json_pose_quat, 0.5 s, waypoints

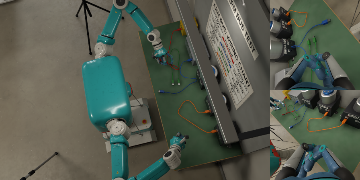R 385 -367 183, 43 61 -67, -2 -74 -68, 19, tips 0 9 111, -18 0 73, 0 41 123, 13 0 96. L 424 116 96, 17 -72 -67, -98 -20 -3, 22, tips 0 -6 112, -17 0 76, 0 -41 123, 12 0 97. Base. Camera 248 -586 1577, -4 37 -93, 97 -21 -12
{"right": {"position": [0.385, -0.367, 0.183], "rotation": [0.353, -0.909, 0.087, -0.202], "gripper": 0.019, "thumb": [0.000, 0.009, 0.111], "index": [-0.018, 0.000, 0.073], "middle": [0.000, 0.041, 0.123], "ring": [0.013, 0.000, 0.096]}, "left": {"position": [0.424, 0.116, 0.096], "rotation": [0.244, 0.704, -0.584, 0.322], "gripper": 0.022, "thumb": [0.000, -0.006, 0.112], "index": [-0.017, 0.000, 0.076], "middle": [0.000, -0.041, 0.123], "ring": [0.012, 0.000, 0.097]}, "base": [0.000, 0.000, 0.000]}

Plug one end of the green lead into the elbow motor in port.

{"right": {"position": [0.385, -0.367, 0.182], "gripper": 0.004, "thumb": [0.000, 0.023, 0.092], "index": [-0.017, 0.000, 0.080], "ring": [0.014, 0.000, 0.097]}, "left": {"position": [0.438, 0.064, 0.055], "rotation": [0.153, 0.635, -0.693, 0.304], "gripper": 0.006, "thumb": [0.000, -0.018, 0.098], "index": [-0.017, 0.000, 0.080], "middle": [0.000, -0.042, 0.123], "ring": [0.014, 0.000, 0.097]}}
